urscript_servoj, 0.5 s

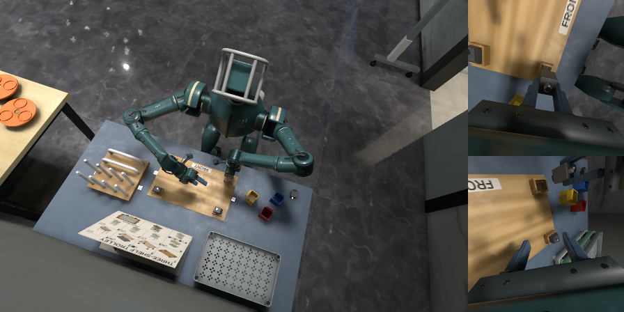R joints 84 50 -86 113 111 -52 54, 421 -51 770, 1 71 -70, 0 70 71, 64. L joints 122 28 -115 129 -72 65 3, 308 75 754, 0 -3 -100, -100 -5 0, 27. Torso joints 157. Base. Camera 763 111 1949, -42 -3 -91, -30 95 10
servoj([1.4664, 0.8777, -1.4979, 1.9663, 1.9323, -0.9052, 0.9411]) # right
rq_move(106) # right
servoj([2.1278, 0.4938, -2.0032, 2.2484, -1.2557, 1.1352, 0.0576]) # left
rq_move(193) # left
set_torso([0.157])
set_base([0.000, 0.000, 0.0000])

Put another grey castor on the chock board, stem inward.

servoj([1.4676, 0.8789, -1.4986, 1.9684, 1.9313, -0.9042, 0.9466]) # right
servoj([2.0984, 0.4771, -2.0356, 2.2565, -1.3076, 1.1379, 0.0329]) # left
rq_move(253) # left
